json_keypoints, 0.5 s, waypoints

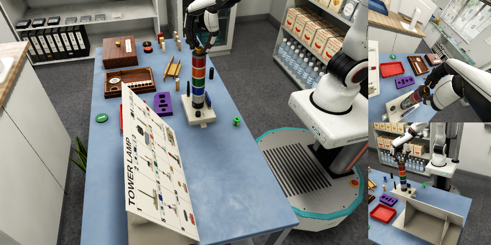R 628 -101 300, 4 -4 -100, 56 -82 5, 29, tips 21 41 177, 34 91 178, 9 91 178, -14 57 94, -30 56 84. Base. Camera 862 634 710, -16 -68 -71, -97 24 -2
{"arm": {"points": [624.2, -96.3, 420.2, 614.6, -80.9, 299.1, 642.1, -121.1, 301.7], "thumb": [21.0, 41.2, 176.6], "index": [33.7, 91.3, 178.2], "middle": [8.8, 91.3, 177.6], "ring": [-13.8, 57.2, 93.6], "little": [-30.2, 55.6, 84.5]}, "base": [0.0, 0.0, 0.000]}

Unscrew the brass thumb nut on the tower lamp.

{"arm": {"points": [634.2, -92.8, 420.2, 636.7, -75.9, 298.9, 628.8, -124.1, 301.9], "thumb": [20.7, 41.8, 176.8], "index": [33.6, 90.9, 178.3], "middle": [9.0, 91.0, 177.9], "ring": [-13.7, 57.1, 92.6], "little": [-29.8, 55.0, 85.3]}, "base": [0.0, 0.2, 0.001]}
